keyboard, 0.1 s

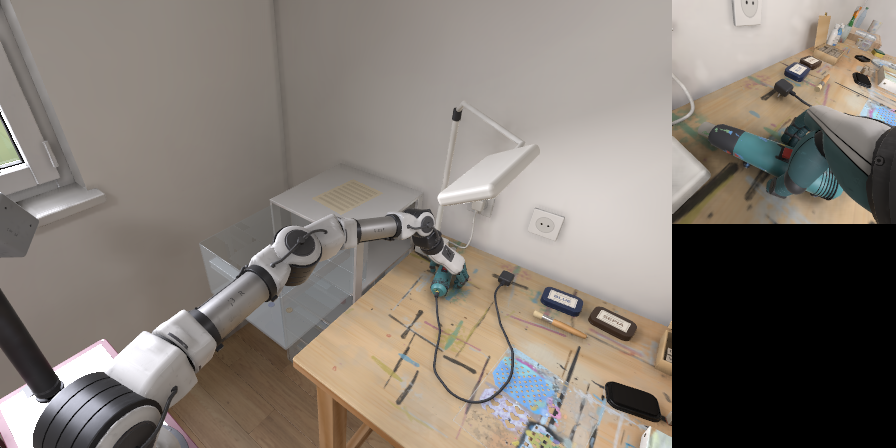R 327 777 891, 3 95 32, 90 12 -43, 60, tips 15 10 125, 21 85 126, 4 85 126, -12 86 121. Camera 902, 0 56 83, 100 0 0

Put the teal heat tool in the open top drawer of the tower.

> z2 thumb 0 1 0
